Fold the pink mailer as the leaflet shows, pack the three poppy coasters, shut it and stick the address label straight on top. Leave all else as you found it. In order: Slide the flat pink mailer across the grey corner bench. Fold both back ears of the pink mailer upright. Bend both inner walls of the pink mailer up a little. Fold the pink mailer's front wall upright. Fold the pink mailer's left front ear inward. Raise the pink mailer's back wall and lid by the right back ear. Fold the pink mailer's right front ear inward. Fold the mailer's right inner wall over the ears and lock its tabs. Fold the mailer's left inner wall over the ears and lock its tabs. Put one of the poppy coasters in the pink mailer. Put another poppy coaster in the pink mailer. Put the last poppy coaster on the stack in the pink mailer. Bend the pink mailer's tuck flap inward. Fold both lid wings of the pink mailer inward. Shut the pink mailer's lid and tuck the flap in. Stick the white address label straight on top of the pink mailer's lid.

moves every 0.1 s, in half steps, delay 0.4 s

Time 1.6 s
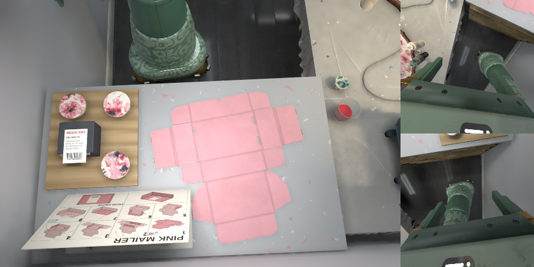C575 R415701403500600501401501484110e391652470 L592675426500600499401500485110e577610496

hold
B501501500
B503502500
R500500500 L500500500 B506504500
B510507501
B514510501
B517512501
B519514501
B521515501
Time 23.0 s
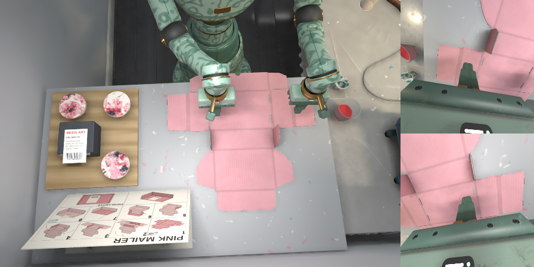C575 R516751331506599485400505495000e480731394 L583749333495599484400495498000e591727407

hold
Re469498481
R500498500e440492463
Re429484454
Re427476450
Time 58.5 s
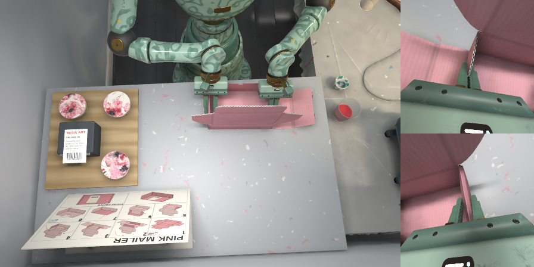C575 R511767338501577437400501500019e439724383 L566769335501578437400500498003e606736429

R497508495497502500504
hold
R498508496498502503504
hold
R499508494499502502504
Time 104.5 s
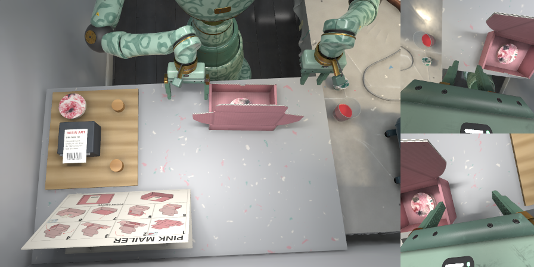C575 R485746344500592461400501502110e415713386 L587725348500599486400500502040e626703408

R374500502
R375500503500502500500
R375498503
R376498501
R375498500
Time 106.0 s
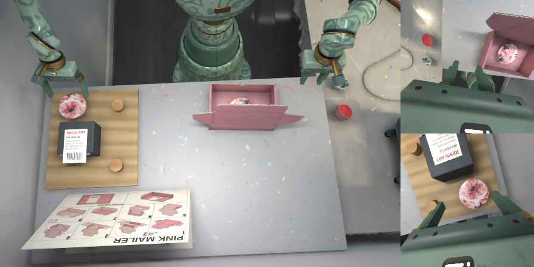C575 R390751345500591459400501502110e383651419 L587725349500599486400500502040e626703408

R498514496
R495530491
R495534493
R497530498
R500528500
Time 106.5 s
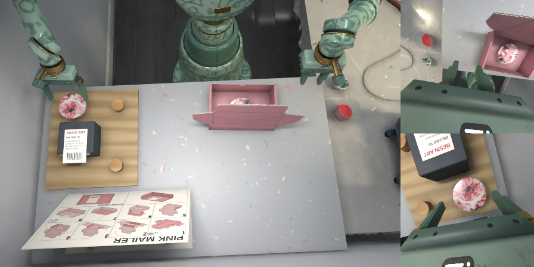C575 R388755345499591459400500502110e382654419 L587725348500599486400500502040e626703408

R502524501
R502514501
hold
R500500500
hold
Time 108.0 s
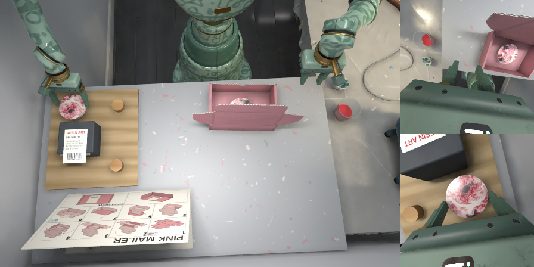C575 R388765344499592460400500502094e381663417 L587725348500599486400500502040e626703408

R542414502
R578444501e505474509
R612478500e494520501
R630498501
R632500501
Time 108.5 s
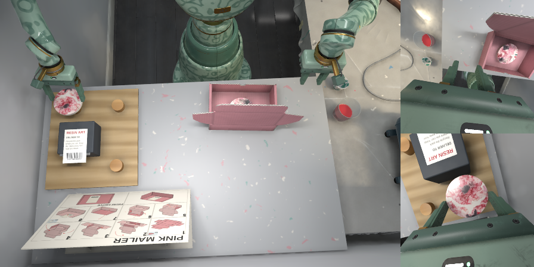C575 R392747344499591460400500502094e383648419 L587725349500599486400500502040e626703408

R632502501
R632502501
R631500499
R631500499e554668446
R632500501
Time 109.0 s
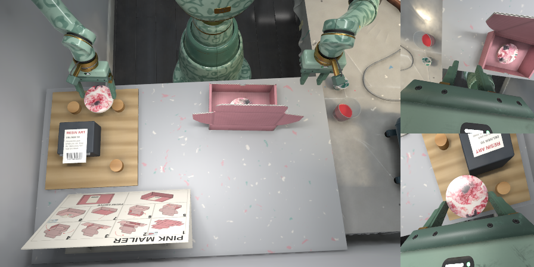C575 R425745344499592460400500502094e381665416 L587725348500599486400500502040e626703408

R634498502499498502500
R632500501
R631500499
R632500498
R634498499
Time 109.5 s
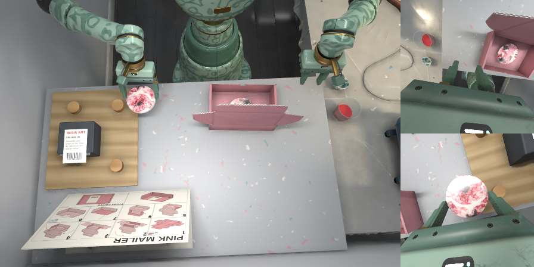C575 R457745344500592460400501502094e392700404 L587725348500599486400500502040e626703408

R634498499e625528446
R631496499e626520457
R632496498
R632498498
R632498498
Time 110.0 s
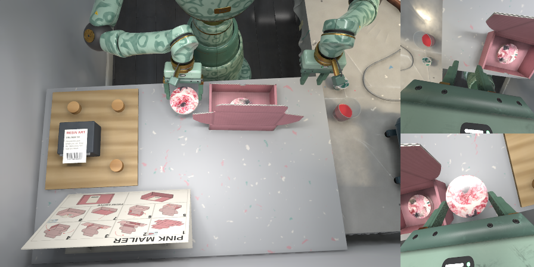C575 R496745343499592460400499502094e430718381 L587725348500599486400500502040e626703408

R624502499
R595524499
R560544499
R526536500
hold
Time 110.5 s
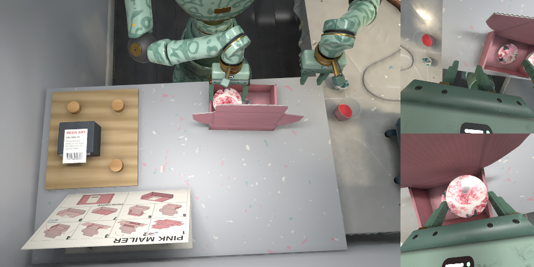C575 R531745342498592460400499502094e464717374 L587725348500599486400500502040e626703408

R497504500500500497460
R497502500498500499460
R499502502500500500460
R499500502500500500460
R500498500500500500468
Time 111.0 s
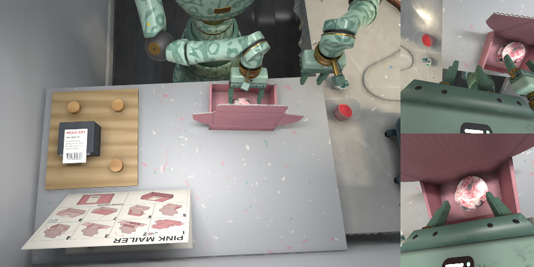C575 R540751342499591460400500501084e471718376 L587725348500599486400500502040e626703408

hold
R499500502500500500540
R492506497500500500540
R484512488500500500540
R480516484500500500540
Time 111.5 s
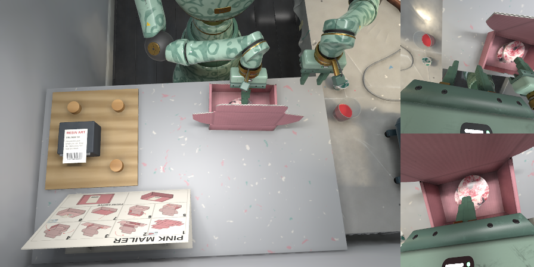C575 R540752342499591459400500501000e470718376 L587725348500599486400500502040e626703408

R480518484500500500540
R487522490500500500530
R495526496
R498528499
R499526502
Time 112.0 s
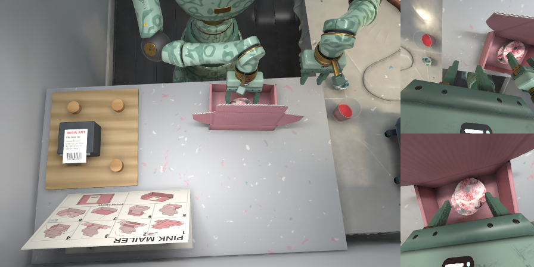C575 R536755339499591459400500501096e467719376 L587725348500599486400500502040e626703408

R499524502
R500524500
R500522500
R500518503
R499510502
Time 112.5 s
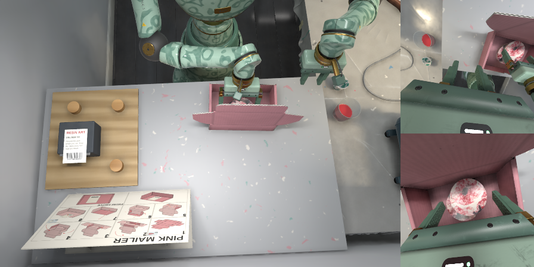C575 R535762339499591459400500502110e466721377 L587725348500599486400500502040e626703408

hold
hold
hold
R500498500500500500460
R500498500500500500460
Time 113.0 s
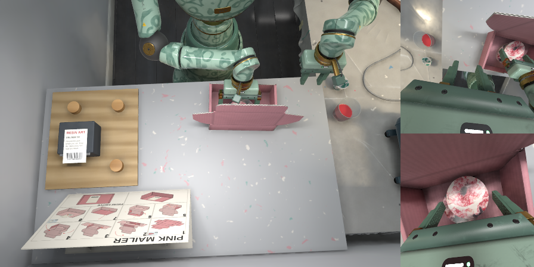C575 R535766339499591459400500502110e465722378 L587725348500599486400500502040e626703408

R502498501500500500490
R502498501500500500490
R499498502500500500490
hold
hold
hold
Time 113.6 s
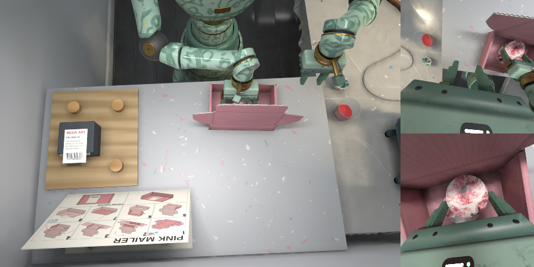C575 R535766339499591459400500502094e465721378 L587725348500599486400500502040e626703408

R500496500
R500486500
R503480505
R511484512
R516492518
R518502519
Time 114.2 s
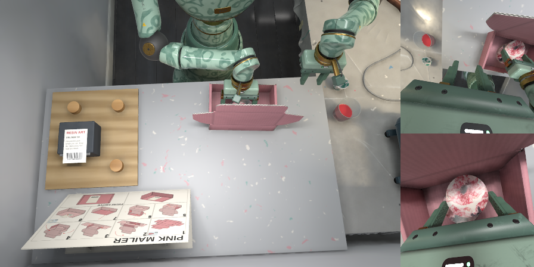C575 R535766339499591459400500502094e465721378 L587725348500599486400500502040e626703408

R516508518
R507512511
R502512504
R500510500
R500506500
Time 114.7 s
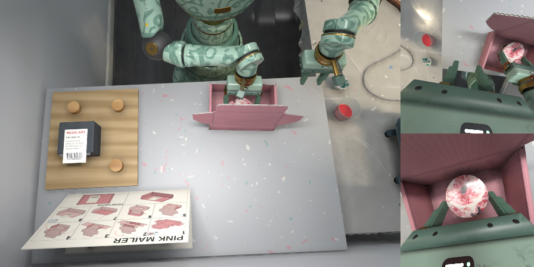C575 R538763342499591459400500502094e468722378 L587725348500599486400500502040e626703408

hold
R499502502
hold
hold
R499502502500500500516 L500500500500500500460
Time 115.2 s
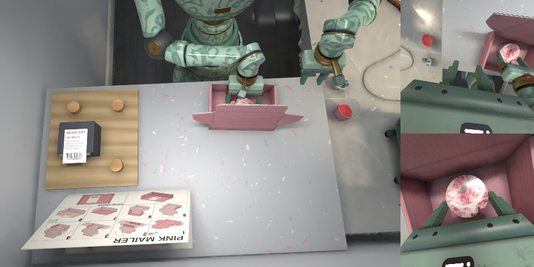C575 R539766343499591459400500502094e469722379 L587725348500599486400500502040e626703408

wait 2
L499498502
R500484500
R500450500e503486487
R497422500e502480481
R489410501503500500500e499480482
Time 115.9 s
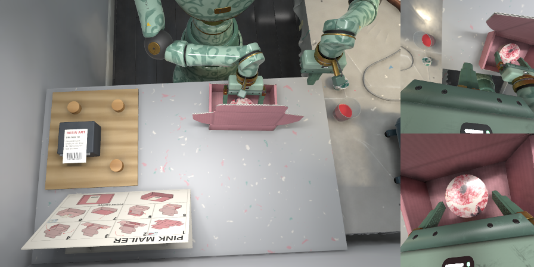C575 R539767343499591459400500501110e469723379 L587725348500599486400500502000e626703408

R472414506508498496500e482484483 L491482493
R440430511515498491500e444488484 L469444475503500500500e500424459
R412446514521496486500e402474473 L448412459e491378437
R395456519525496484500e379466475 L442400454503500500500e473380435
R390460520527496486500e377470491 L439398454504500501500e453392440
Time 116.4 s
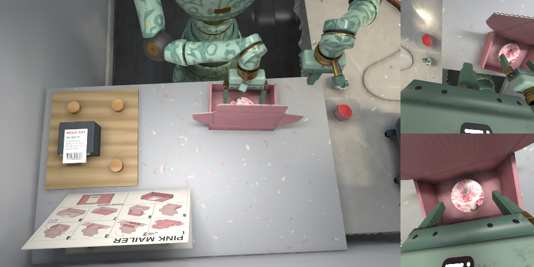C575 R538753343500592460400500501110e469719376 L587725348500599486400500502000e626703408

R391462515524496486500e384474508 L439400454504500501500e440396447
R393464507519498489500e391476518 L433416452503500500500
R389468491513498493500e399476524 L413454452
R388472477509498495500e408476532 L396492451500500500500
R387474472508500496500e416476535 L391516451
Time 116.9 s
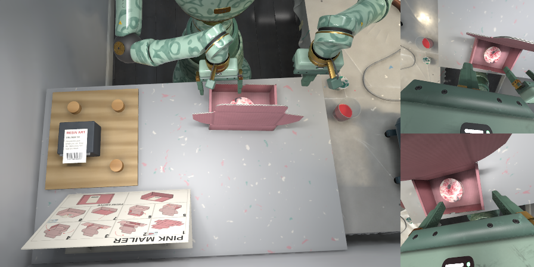C575 R513737347514597479401514499110e438712373 L573702337500599490400500502000e617672391

R406478477e435478530 L407524462
R450488489503500500500 L448518482
hold
hold
hold
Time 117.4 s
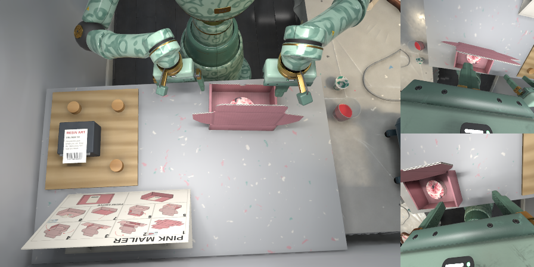C575 R487730343520597489402520499110e418708380 L551694325500600492400500502000e594665381

hold
hold
R499500502 L499500502
R499500502
hold
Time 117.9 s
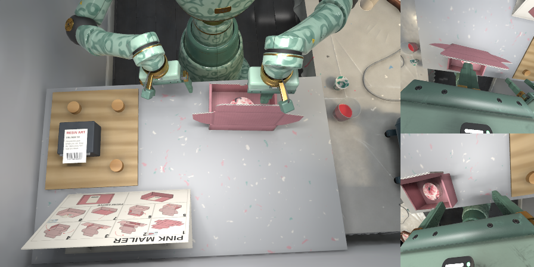C575 R481728342521597490402521499110e414706382 L545697323500600491400500502000e588667380

R499498502 L499498502
hold
R499498502500500500460
R500500500500500500460 L494512498
R500500500500500500460 L487526494500502500500
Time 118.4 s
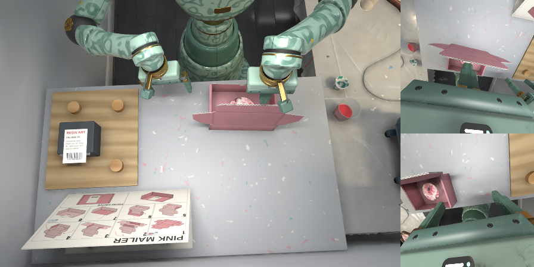C575 R480728342521597490402521499110e414706382 L544697323500600491400500502000e587667380

R500500500500500500460 L488528498
R499498502500500500460 L495520506
R500498503500500500466 L500512513
L502510517
L501514521500500500500
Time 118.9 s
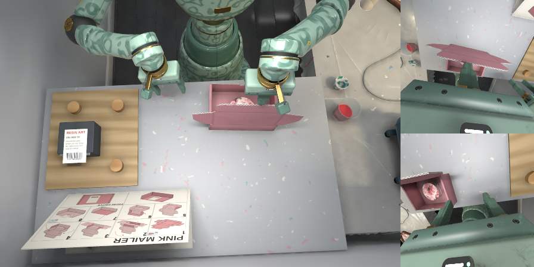C575 R480728342521597490402521499049e414706382 L543700322500600492400500503000e586669380

L502518527497500500500
L501522537494500501500
L504528547494500501500
L503538548494500501500
L503550541496500499500
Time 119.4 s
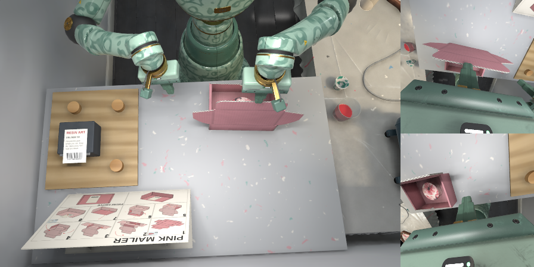C575 R480728342521597490402521499000e414706382 L542702326500599490400500503000e591671381

L504562534496500499500e526552513
L503564525494500501500
L502560520492500501500
L503562512487500500500
L503562500487500500500
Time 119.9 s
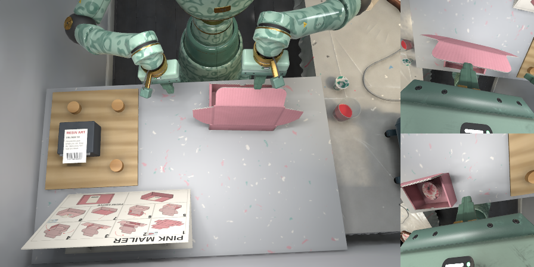C575 R480728342521597490402521499000e413706382 L542708338500598482400500503000e602678384

L503554490487500500500e498560519
L501510496496500499500
L501456508506500499500
L500416503513500500500
L504402488516500500500
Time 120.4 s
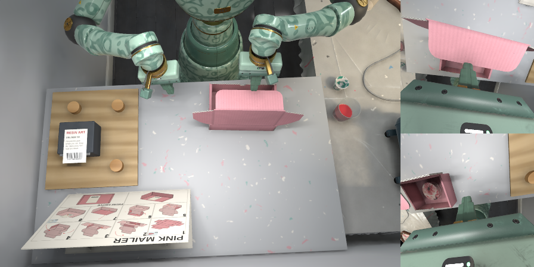C575 R480728342521597490402521499000e413706382 L543723341499596472400500503000e605693388

L538424481513500506500e515448497
L582462484512502517500
L611490483510504523500
R506498499 L616498477510504523500
R511502480 L607512465509502517500e539530531
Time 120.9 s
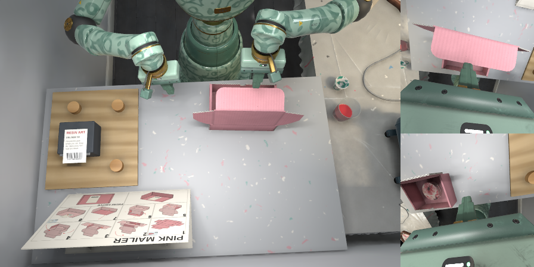C575 R480728342521597490402521499000e413706382 L544708339499598479400499504000e605678385

R520504455500500497500 L599528453506502512500e515532517
R529506441501500496500 L592546445504502508500e499532507
R531506438 L584558446505500507500e486528499
R530504440501500498500 L553580455505500504500
R529504441501500496500 L519598469503500500500
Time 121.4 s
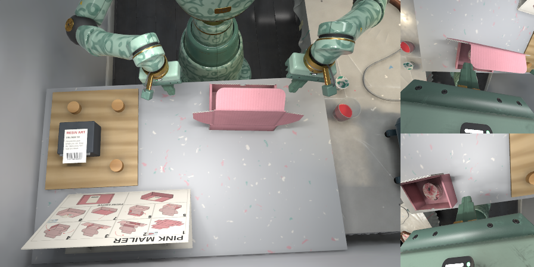C575 R482728339521597490402521499000e417707379 L572707332480597488402481505000e618685394

R520504462 L500576484
R508500486 L498532493
hold
hold
L497500500500500500500
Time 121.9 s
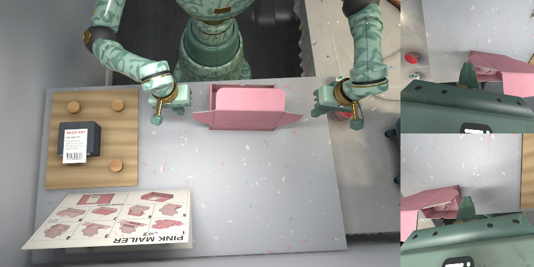C575 R489730324524597492403524499000e429708373 L587724321475597493403475505000e614692393

hold
R500498500
R500498500
hold
hold
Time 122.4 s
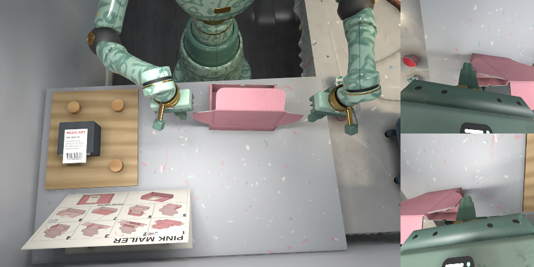C575 R490730322524597491403524499000e431708373 L586729320476597492403476505000e612694393

R511504506502500501500 L494504508503498500500
R523508510503500500500 L487508513503496500500
R523506510503500500500e517508498 L486506512
R517502511 L487502510
R513500513 L487500513
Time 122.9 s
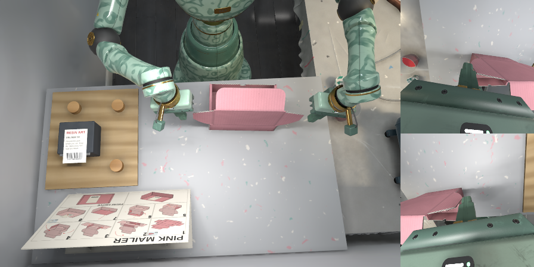C575 R491731322524597492403524499000e431708372 L586729320476597493403476505000e612694393

R509498517 L489500517502500501500
R509498527506498499500 L490498525507500501500
R511500534513498500500 L488498534513502500500
R513500536516500500500 L487498536514502501500
R515500535515500497500 L483500535516500502500
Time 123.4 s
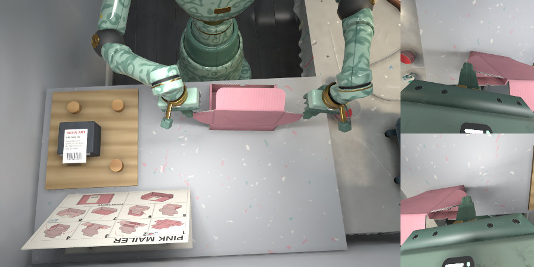C575 R495732325524597493403524500000e434709372 L583730323476597493403476503000e613696394

R519500533515500497500 L479498532516500502500
R524500531517500498500 L476500530516500502500
R528500525517500498500e520496491 L472500526516500502500
R534500522516500500500 L467498522517500501500
R536500516516500500500 L464500517516500500500
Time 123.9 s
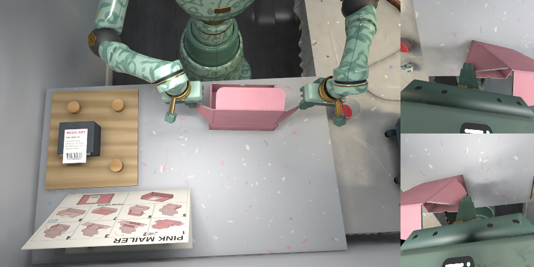C575 R498732334524597505403524503000e432706371 L580730332477597505403477500000e616694395

R538500510514500498500 L461500510514500501500
R539500503514500498500 L459500503514500501500
R535504497514500498500 L463502499516500500500
R523522493514500498500 L475520493514500501500
R512538489513500500500e530520504 L489538488513500500500
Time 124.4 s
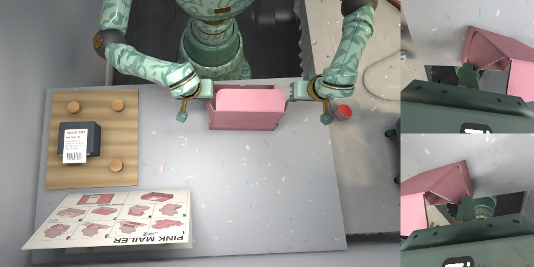C575 R506732339524595519403523506000e438704368 L572730337476595519403477497000e613691392

R504542488510500500500 L496542489510500500500
R503538492506500499500 L497536495
R501528506490500500500 L498528506490500500500e512534517
R499528520473500502500 L499528520474500500500
R500532526468500502500 L500532526467500499500
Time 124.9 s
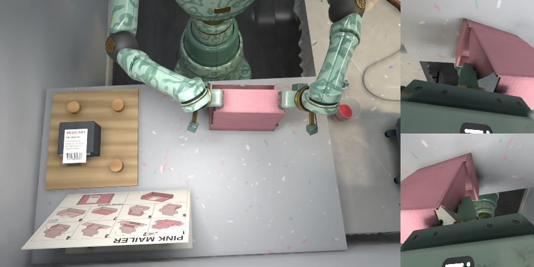C575 R512737337524592530403523509000e445704366 L566735335477592530403477494000e604690387

R500532526470500502500 L500532526470500499500
R500534526475500503500e486548537 L500534526476500499500
R499536530480500502500 L499536530483500499500
R500538536492500501500 L500538536493500499500
R499540537 L501540537
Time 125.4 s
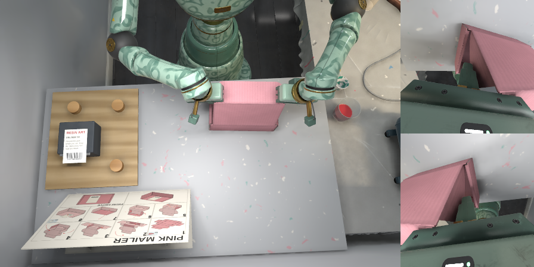C575 R512743341525596509403525503000e442714373 L566741339475597509403475499000e613702397

R494538531503500505500 L507538533504500495500
R486532524504500508500 L516532525503500492500
R471526520504500511500 L528524520504500488500
R464520517502500514500 L536518519504500485500e510502513
R471512510501500511500 L527512511502500488500
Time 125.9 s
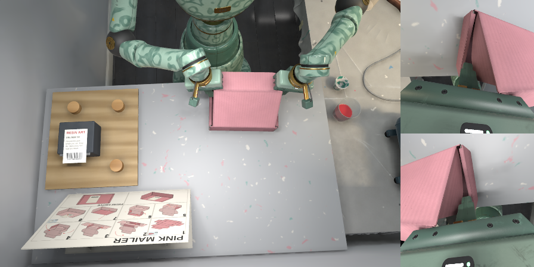C575 R512751350524597499403524501000e439723381 L567749348476597499403476502000e619711407

hold
hold
hold
hold
R498468468498500499500e505486484
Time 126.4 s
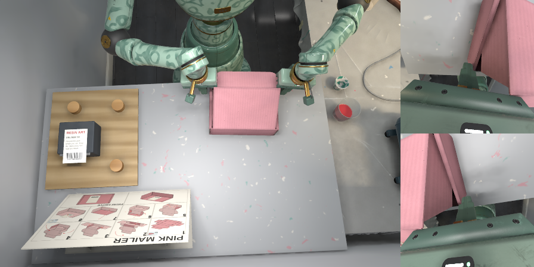C575 R506755353516599499401516501000e435722383 L573753352484599500401484502000e622712410

R497436436495500496500
R497422421495500493500
R503426426493500492500
R539446439492500488500e543482475
R577472454492500484500e571508488
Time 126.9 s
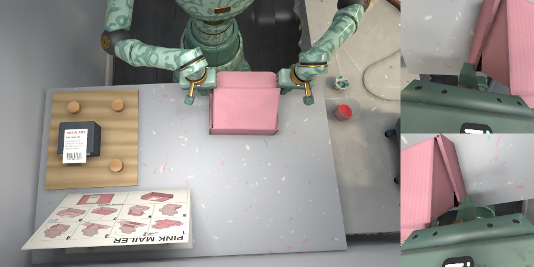C575 R505748346517599498401517500000e436719379 L573753351484599500401484502000e622712410

R602494468492498481500e584520498
R603506480491498483500e583522505 L502492504500500500500
R589522494493500489500e571522513 L504448514498500503500
R572534506497500495500e555522518 L504402527492500507500
R541530512 L490386538488502511500
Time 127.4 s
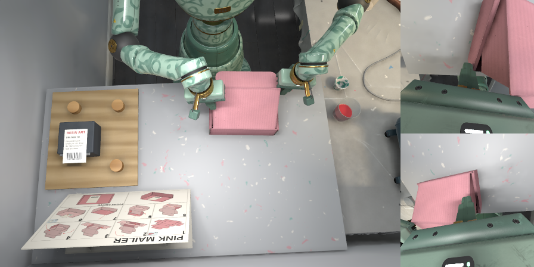C575 R519737331529595493404529498000e449715372 L573753351484599500401484502000e622712410

R514524514 L468398541489502514500
R501518511 L425436540488502518500
R499512507 L389480537487502520500e472532493
L375514536488504521500e447560489
L378528531491504518500e441564491
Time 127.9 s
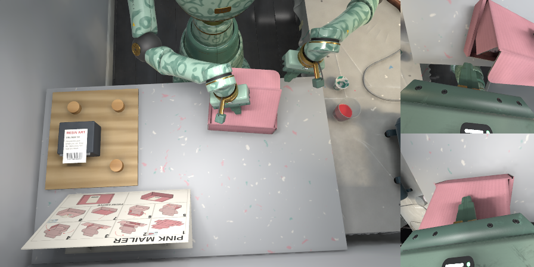C575 R534743331534594490406534497000e460719375 L571732359477597492403477504000e630702412

R500504503 L422522517496502512500e458542495
L469506506
hold
hold
hold
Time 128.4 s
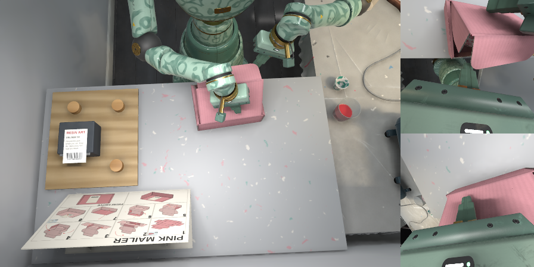C575 R534745332534594490406534497000e460720376 L544733367463591485407464509000e620713410

hold
L503500500
L504500501
hold
hold
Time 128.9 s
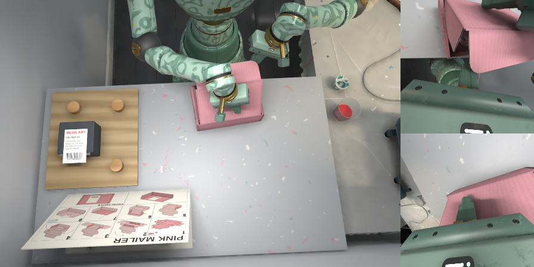C575 R534745332534594490406534497000e460720376 L543733367462591485408463509000e620713410

hold
L529476515
L554450525
L549428509500496500500
L523424480500494500500e516444474
L480444451500484503500e477464451
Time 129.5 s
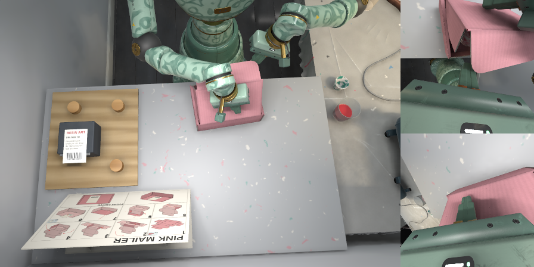C575 R534745332534594490406534497000e460720376 L544733367462591485408463509000e622712411

L445476438502476504500e448488443
L441508448500478503500e444512458
L455530470499486502500
L475534496499492502500
L490532513
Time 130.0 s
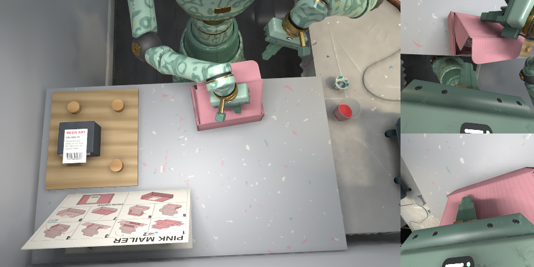C575 R534745332534594490406534497000e460720376 L549717363462591481408461501000e623701403

L495528522
L496530527
L496530527
L496532525
L497532520500500500500
